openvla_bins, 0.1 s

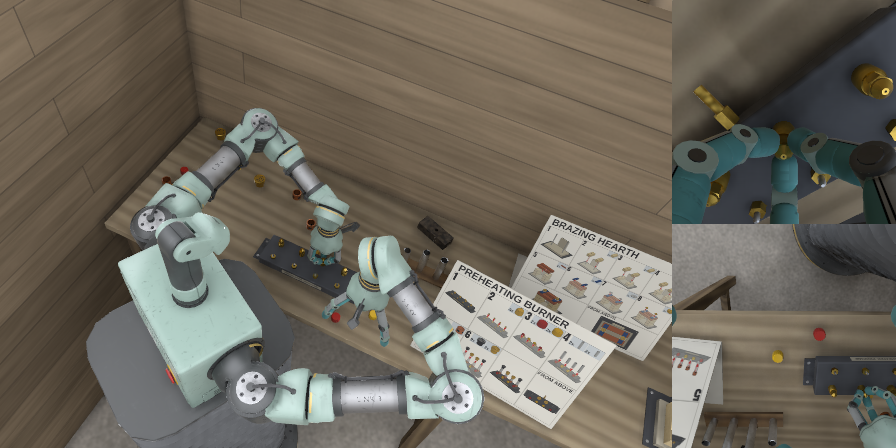R 59 200 1190, -10 58 81, -58 -70 42, 142, tips 0 -82 147, 71 41 147, -71 41 147. L -37 102 1547, -10 58 81, 83 49 -25, 8, tips 0 12 147, 11 -6 146, -10 -5 147. Base. Camera 2232, 10 -58 -81

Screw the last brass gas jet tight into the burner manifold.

128 128 128 128 128 128 255 128 128 128 128 128 128 128 128 128 128 128 128 123 152 162 0 128 128 128 128 128 128 128 128 128 128 128 128
